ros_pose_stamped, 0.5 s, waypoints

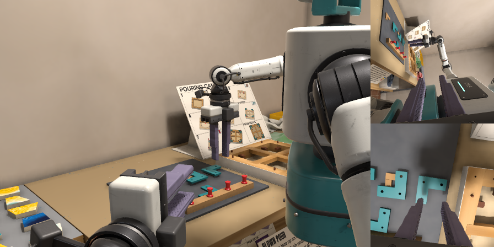R 375 -454 76, -1 0 -100, -52 -85 0, 38. L 270 227 251, 0 -100 0, 1 0 100, 30. Base. Camera 104 704 458, 31 -92 -23, -95 -32 -2
right_pose: {position: {x: 0.3754, y: -0.4536, z: 0.0759}, orientation: {x: 0.962, y: -0.272, z: -0.003, w: 0.001}}
right_gripper: {position: 0.0378}
left_pose: {position: {x: 0.2699, y: 0.2268, z: 0.2505}, orientation: {x: 0.706, y: 0.004, z: -0.005, w: 0.708}}
left_gripper: {position: 0.0301}
base: {forward: 0.0000, left: 0.0000, turn_left: 0.000}

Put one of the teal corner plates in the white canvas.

right_pose: {position: {x: 0.3904, y: -0.4313, z: 0.0545}, orientation: {x: 0.965, y: -0.264, z: 0.002, w: 0.000}}
left_pose: {position: {x: 0.2699, y: 0.2266, z: 0.2507}, orientation: {x: 0.705, y: 0.003, z: -0.006, w: 0.709}}
